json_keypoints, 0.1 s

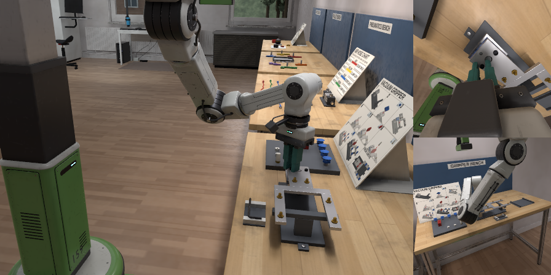R 665 47 91, 0 -1 -100, 78 -62 1, 16. Base. Camera 583 -906 528, -16 92 -36, 98 18 2
{"arm": {"points": [664.2, 48.1, 211.2, 650.5, 58.3, 91.1, 678.6, 36.1, 91.3]}, "base": [0.0, 0.0, 0.000]}

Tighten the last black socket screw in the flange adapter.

{"arm": {"points": [664.9, 47.5, 210.5, 646.9, 50.2, 90.5, 682.2, 44.3, 90.4]}, "base": [0.2, 0.0, 0.000]}
